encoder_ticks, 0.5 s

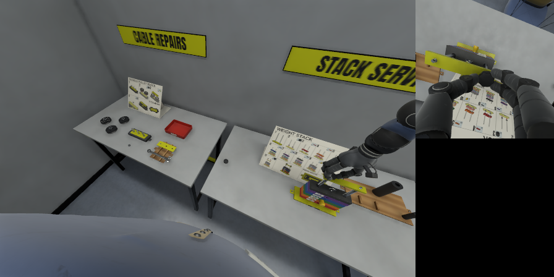R joints 109 57 -119 118 -74 3 44, 649 -372 287, -1 1 -100, -25 97 1, 22, tips 0 -22 176, 15 21 178, -15 22 178. Torso joints 892. Base. Camera 127 25 885, 59 29 -75, 43 -90 -1
3283,2699,695,3386,1208,2083,2544,22,0,-22,176,15,21,178,-15,22,178,892,0,0,2048

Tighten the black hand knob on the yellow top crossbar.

3308,2682,702,3392,1193,2105,2554,38,0,-33,177,15,31,178,-15,33,178,892,0,0,2048
